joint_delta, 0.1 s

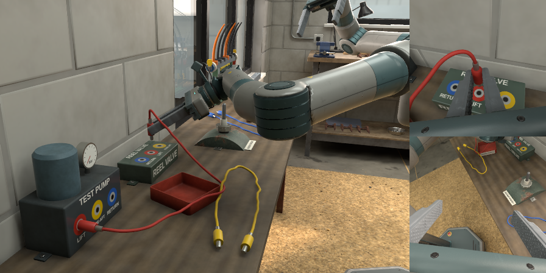R joints 85 29 -40 114 -63 88 19, 455 -4 389, -15 71 -68, 94 -11 -33, 128. L joints 58 74 -62 120 22 -86 -89, 643 593 123, 64 57 -52, 70 -71 7, 17. Torso joints 635. Camera -134 1295 438, 61 -73 -31, -76 -64 1

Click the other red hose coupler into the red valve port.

L496496489501473492479483
